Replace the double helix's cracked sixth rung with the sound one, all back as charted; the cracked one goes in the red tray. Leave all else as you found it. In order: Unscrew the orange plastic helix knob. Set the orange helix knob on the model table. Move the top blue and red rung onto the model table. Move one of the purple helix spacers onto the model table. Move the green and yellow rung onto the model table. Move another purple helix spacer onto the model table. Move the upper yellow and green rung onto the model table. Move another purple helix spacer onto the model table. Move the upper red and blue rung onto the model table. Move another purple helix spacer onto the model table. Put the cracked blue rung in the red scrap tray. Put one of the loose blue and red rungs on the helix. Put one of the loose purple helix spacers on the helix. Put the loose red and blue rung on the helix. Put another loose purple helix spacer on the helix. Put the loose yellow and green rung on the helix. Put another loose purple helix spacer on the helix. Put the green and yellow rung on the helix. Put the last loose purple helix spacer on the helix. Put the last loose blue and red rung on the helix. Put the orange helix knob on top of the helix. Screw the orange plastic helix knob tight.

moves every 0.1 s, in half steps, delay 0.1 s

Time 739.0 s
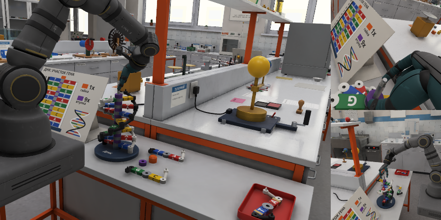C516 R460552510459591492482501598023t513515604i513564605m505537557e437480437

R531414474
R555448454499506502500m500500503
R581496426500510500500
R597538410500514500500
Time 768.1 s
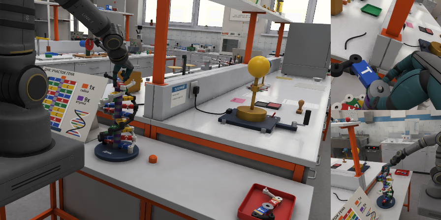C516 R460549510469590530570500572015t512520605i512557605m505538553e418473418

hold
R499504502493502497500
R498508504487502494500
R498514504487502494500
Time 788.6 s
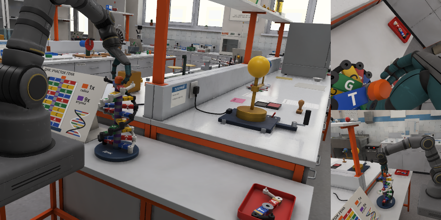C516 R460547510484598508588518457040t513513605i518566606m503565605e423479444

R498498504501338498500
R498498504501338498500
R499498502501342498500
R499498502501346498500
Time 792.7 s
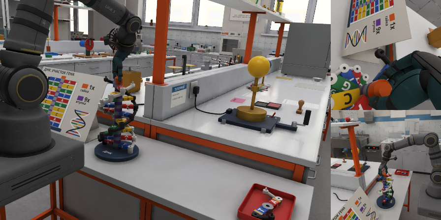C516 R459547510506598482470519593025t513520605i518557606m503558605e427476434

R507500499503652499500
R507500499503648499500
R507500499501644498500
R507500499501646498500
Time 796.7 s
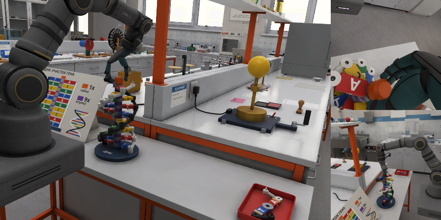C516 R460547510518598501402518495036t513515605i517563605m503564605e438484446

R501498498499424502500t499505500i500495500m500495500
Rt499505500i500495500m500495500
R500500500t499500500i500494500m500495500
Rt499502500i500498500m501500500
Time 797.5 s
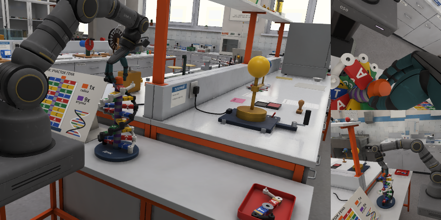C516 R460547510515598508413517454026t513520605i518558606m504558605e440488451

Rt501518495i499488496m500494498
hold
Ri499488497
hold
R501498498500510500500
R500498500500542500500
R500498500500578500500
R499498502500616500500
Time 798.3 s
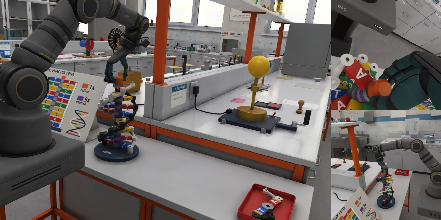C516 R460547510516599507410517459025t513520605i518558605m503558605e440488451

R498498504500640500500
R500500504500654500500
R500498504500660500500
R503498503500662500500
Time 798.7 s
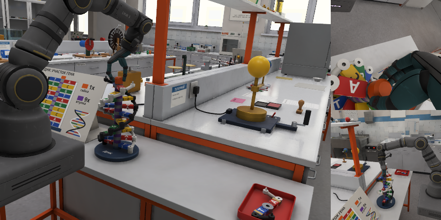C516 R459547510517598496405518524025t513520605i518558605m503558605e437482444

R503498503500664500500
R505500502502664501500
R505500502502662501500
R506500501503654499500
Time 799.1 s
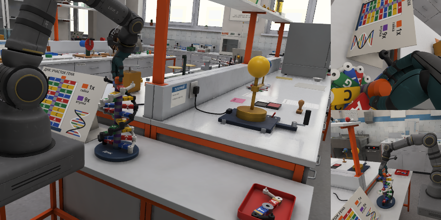C516 R459547510508598483458519589025t513520605i518558605m503558605e427476434

R506500501503648499500
R506498501501644498500
R505498498501642498500
R505500498501646498500t503518495
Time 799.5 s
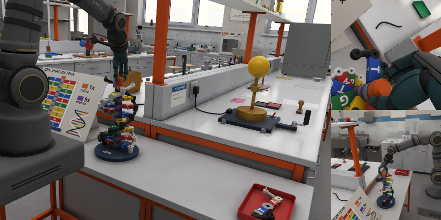C516 R459547510493598483537518591025t513521605i518558605m503558605e420474427

R505500498501652498500
R506500496499658497500
R506500496499662497500
R504500495497664497500
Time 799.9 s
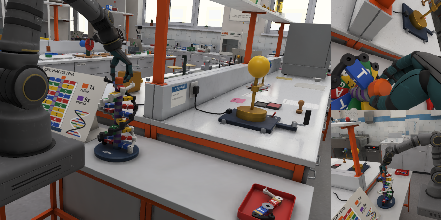C516 R459547510482598494591519536025t513521605i518558605m503558605e420474430

R504500495497664497500
R502500495496664498500
R502500495498662499500t502517496
R501500494498652499500t501508498i500494499m500497499
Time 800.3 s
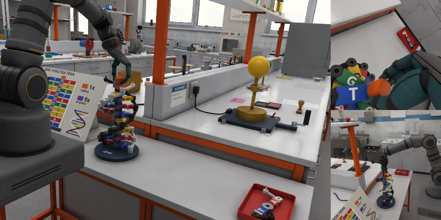C516 R460547510484598509586519452025t514521605i518558605m503558605e423478443

R500500496498636499500t500501500i500501500m500501500
R499498497497602501500t500499500
R501498498497562501500t500499500i500502500m500502500
R501500498497506501500t501499500i500503500m500503500
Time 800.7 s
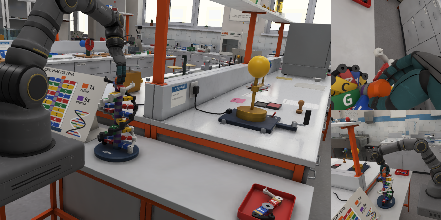C516 R460547510495598518529518406028t513518605i518559605m503559605e427484453

R503500499500454500500t501498500i500504500m500504500
R502500501500408500500t501494499i500505500m500505500
R504498502500374500500t500495499
R503498503500352500500t499497500
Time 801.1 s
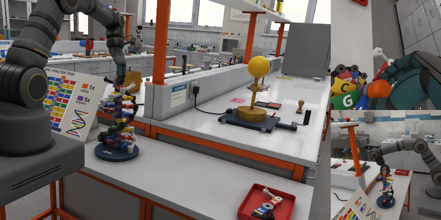C516 R460547510493598517539518410034t514516605i518563605m503563605e426483452

R503498503498342499500
R501498503498338499500t499501500m500501500
R501498503501338498500
R498498504501338498500
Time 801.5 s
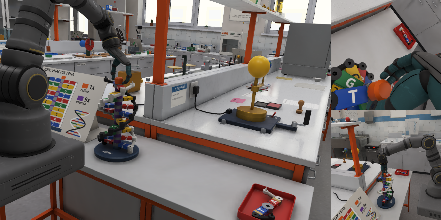C516 R460547511483598506592518466039t513513605i518565605m503565605e422477441

R499498502501338498500
R497498501501342498500
R499498502503348499500
R501498503503354499500
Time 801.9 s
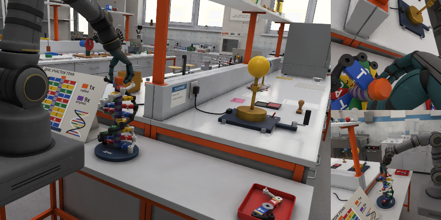C516 R459548510484598490585519550039t513514604i518565605m503565605e420474429

R501498503503358499500
R502498501502358501500
R499498502504352502500
R499498502503344503500
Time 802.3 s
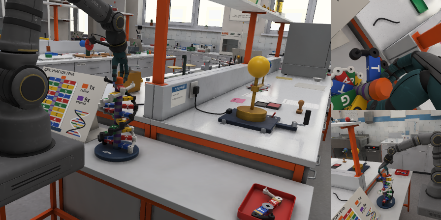C516 R459548510496598481525519595039t513514604i518565605m503565605e421474428

R499496502503338503500
R499496502503336503500
R498498499502336505500
R499500497500336504500
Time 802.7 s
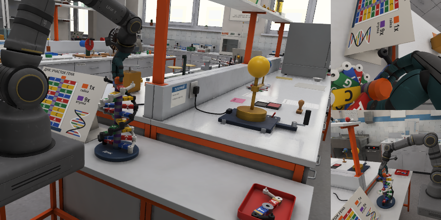C516 R459547510511598485445519581039t513514604i518565605m503565605e428477435

R500500496500336504500
R502500495499340502500t500503500i500497500m500498500
R504500495499354502500t500505500i500495500m500495500
R503500497499376502500i500495500
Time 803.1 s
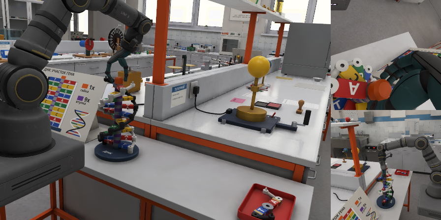C516 R459547510518598499402518508038t513514604i518565605m503565605e437483446

R503498499499416502500t500504500i500494500m500496500
Rt500504500i500494500m500496500
Rt500504500i500494500m500496500
Rt500499500i500499499m500496500
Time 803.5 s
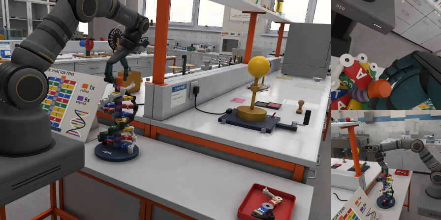C516 R460547510515599508412517456028t513518604i518559606m503560605e440488451

Rt500502500i500496499m501500500
Rt500509498i500492498m500499499
Rt501516496i499489497m500497498
Rt500512497i499491498m500497499
Rt500512497i499490497m500497499
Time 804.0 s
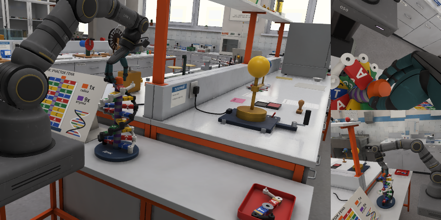C516 R460547510515599508413517454026t513520604i518558605m503558605e440488451

hold
Rm500496499
Rt501512497
R500500500500504500500t501513497i500489497
R500500500500534500500
R500500500500570500500
R499500502500610500500t501514496
R501500503500636500500i499489497
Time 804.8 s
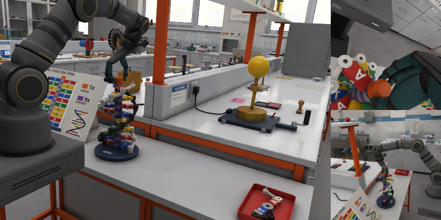C516 R460547510516598506407517467025t512520604i518557605m503558605e440487450

R500498504500652500500t502515496
R502498505500660500500t503516496i499488497m501496499
R503498503500662500500
R505498504502664501500
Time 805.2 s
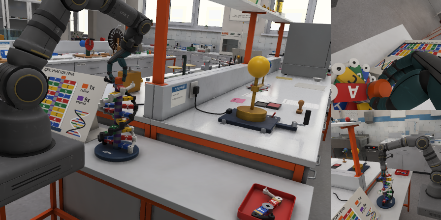C516 R459547510516598492410518540025t512520604i518557605m503558605e435481442

R505500502502662501500m500496499
R506500501502662501500
R506500501500656500500
R506500501501650498500
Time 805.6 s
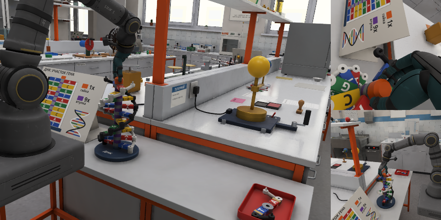C516 R459548510505598482474518595025t512520604i519557605m504558605e425475432

R505500498501644498500
R505500498501642498500
R505500498501644498500t504516496
R505500498501650498500
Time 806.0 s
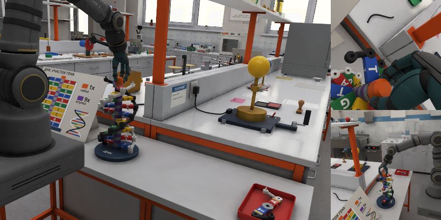C516 R459548510490598484551519584025t512520604i519558606m503558605e420474427

R506500496499656497500
R504500495499662497500
R504500495497664497500
R502500495497664497500
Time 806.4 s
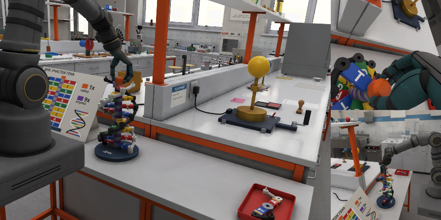C516 R460548510481598497596519520025t513520604i519558606m503558605e420475432

R502500495496664498500
R500500496496664498500
R500500496496656500500t502509498i499493498m500498499
R499500497496640500500t500501500i500499500m500499500
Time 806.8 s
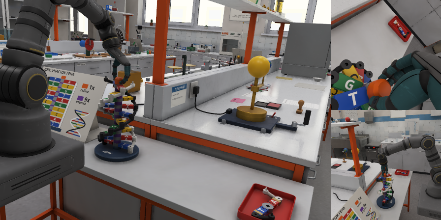C516 R460548510486598513576519438025t513520604i519557606m503557605e424479445

R499500497496610500500t500499500i500501500m500501500
R499500497497568501500t500499500i500502500m500502500
R500500500498520499500t501499500i500503500m500503500
R502498501501470494500t501498500i500503500m500503500
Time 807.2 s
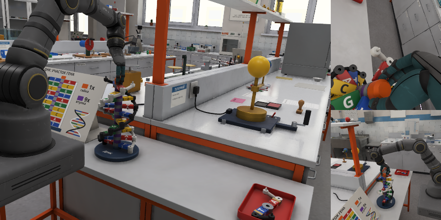C516 R460548510496598517523518404028t512518605i519559606m503559605e427485454

R501498503502426490500t501495500i500506500m500505500
R500498504506390485500
R498498505509368484500t500497500i499503500m500503500
R498498504514356484500
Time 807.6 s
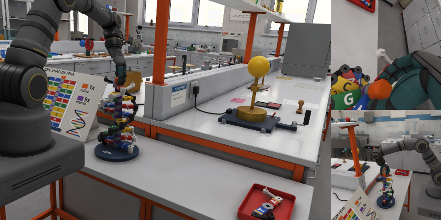C516 R460548511495598517548518414037t513514605i519564606m503563605e424482450

R498496504516352488500
R497498501517350490500
R498498499520354494500
R499498497519366497500
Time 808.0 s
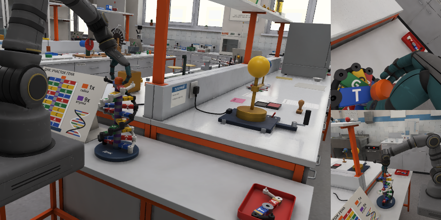C516 R459548512487597519595517476039t513513605i518565606m503564605e420475434

R501498498520378500500
R505496498519388502500
R506496501518394504500
R509496500515398505500
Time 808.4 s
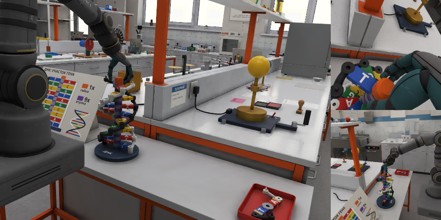C516 R458548511474596514588517545040t513513605i518565606m503566605e417473423

R508498501514392508500
R509498504514380513500
R508496508512368516500
R507496510513358521500
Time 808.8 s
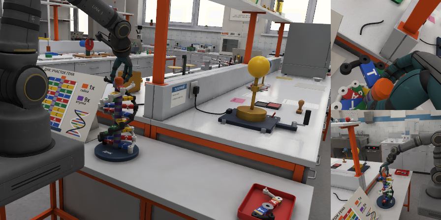C516 R459548510465594502549516586039t513513605i518565606m503565605e421474426

R505496509509352524500
R504500506505348524500
R503500503498356523500t500506500i500494500m500495500
R501502503494372519500
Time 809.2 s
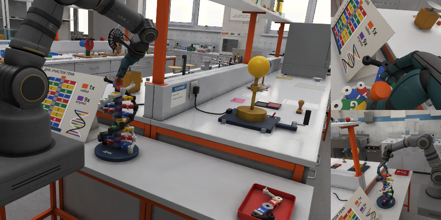C516 R459547511463590477473513595039t513513605i518565606m503565605e434481444

R500502500494404515500t500506500i500494500
R501502498493442510500t499500500i500493500m500495501
Rt500499500i500494500
R501500498i500498500m500495500
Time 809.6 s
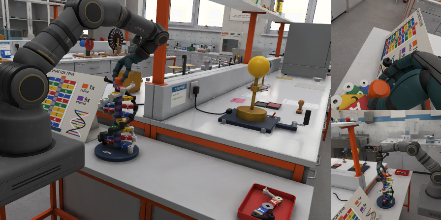C516 R460547511475587457424511564029t513517605i518559606m503559605e443494457

Ri500499499
R502500496500498500500t500508499i500493498m500497499
Rt501514497i500488497m500496498
Rt501518495i499486496m500494497
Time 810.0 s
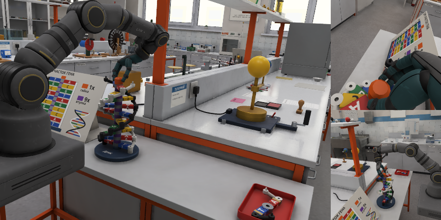C516 R460547511476586455421510561028t513517605i518558606m503557606e444496458

Rt501517496i499486496
hold
Rt500515496m501494498
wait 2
R503498497500534500500t501523493i499482494m501491497
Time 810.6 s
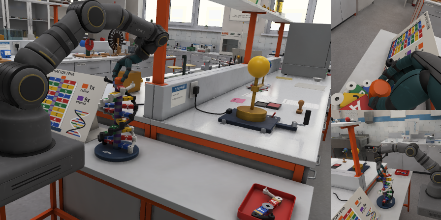C516 R460547511477586455421510561025t513519604i518557606m503557605e444496458

R506498496500568500500t502525492i499480493
R510498493500608500500t502526492
R510498491500634500500m500491497
R509498489500652500500t503526491
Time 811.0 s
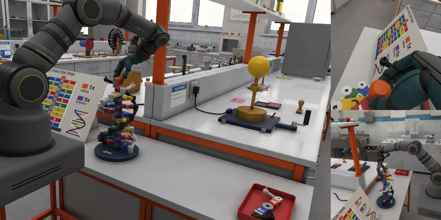C516 R460547511466586463440511580024t512519604i517556606m504556605e442490453

R508498488499658502500
R505498485499660502500
R502498486499658502500
R500500485500644500500
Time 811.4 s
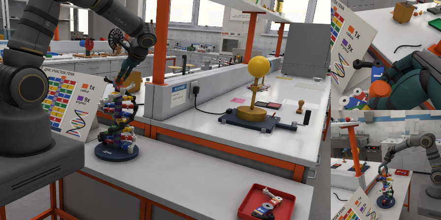C516 R460547511449586500518511598024t512519604i517555606m503556605e429477435

R498500486501626498500
R498498490503604499500
R497498492503586499500
R495498496503576499500
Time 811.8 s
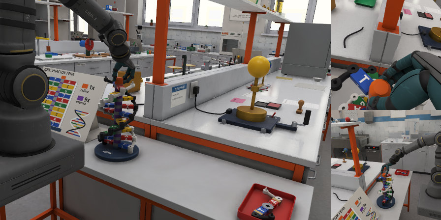C516 R460548510462586533579512560024t513520604i517556606m503557605e417473419

R495498496501570498500
R497498497501568498500
R497498497501568498500e454504521
R497500497501568498500t507524492i499480492m500489496
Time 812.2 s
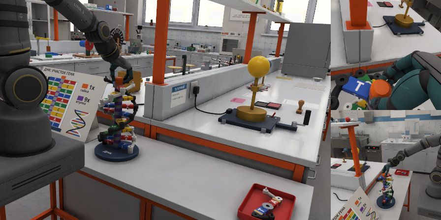C516 R460547510478586546596511525024t510520604i518556606m503558605e410473417

R498500495498566499500
R500498496498550499500
hold
Rt511524492i499480492
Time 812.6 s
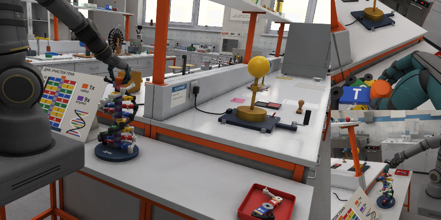C516 R460547510494586551599511492024t508521603i518556606m503558606e405473421

hold
hold
Rt513524492m500488495
hold
hold
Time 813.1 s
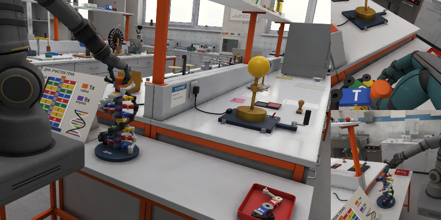C516 R460548510497586551599511487024t508521603i519556606m503558605e406474422

Rt508514497i498489497m500493498
Rt500501500i500499500m500499500
Rt500499500i500501500m500501500
R501498498t500498500i500501500m500501500
Rt501498500i500501500m500502500
Rt501497500i500502500m500502500
R501500498500502500500t502493500i499509499m500507499
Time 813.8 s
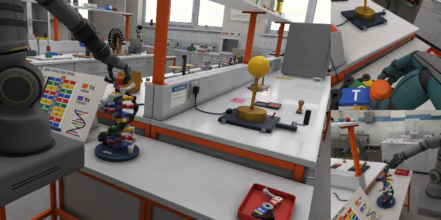C516 R460547510498586551598511486029t507518604i520559606m503561606e405474422

Rt503494500i498511498
R502500501t504495501i498508499m500504500
Rt503498501i499502500m500501500
R504490502500496500500
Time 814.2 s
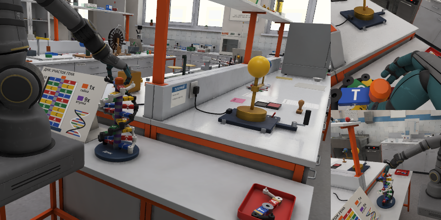C516 R460547510498586551598511485043t511512604i518569605m503567605e405474422

R504474502500488500500i500498500
R507452499500478500500t501496500i500504500m500505500
R516434494500468500500t501490500i500510500m500511500
R535428480500462500500t501487500i500513500m500513500
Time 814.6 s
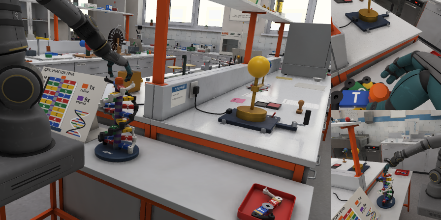C516 R460543509495586551599511492046t512510605i518569605m503569605e404474420

R566436464500460500500
R593448447500462500500
R609458437500462500500
R606466438501466498500
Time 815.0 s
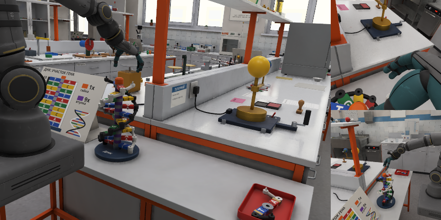C516 R470533504484586548599511513069t513498605i518580605m503580605e405474415

R590474446501472498500
R565482461501480498500
hold
hold
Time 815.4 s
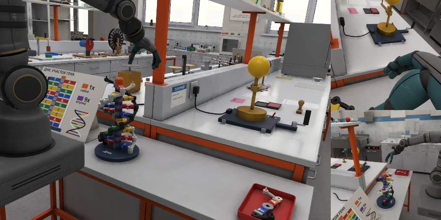C516 R483529496477586546596511527070t513498605i518580605m503580605e411473414

hold
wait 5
R504502502
hold
hold
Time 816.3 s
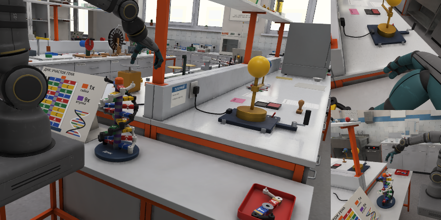C516 R484529495477586546595510528070t513498605i518580605m503580605e412473414

hold
hold
hold
hold
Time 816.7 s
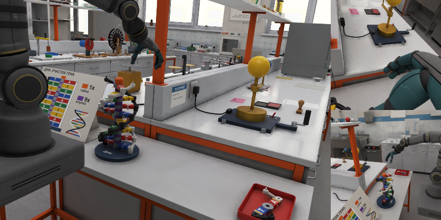C516 R484529495477586546595510528070t513498605i518580605m503580605e412473414

hold
hold
hold
hold
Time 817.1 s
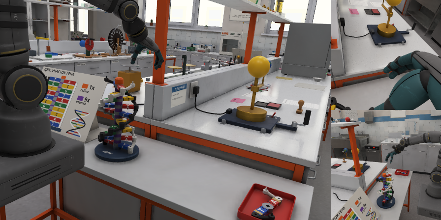C516 R484529495477586546595510528070t513498605i518580605m503580605e412473414

done
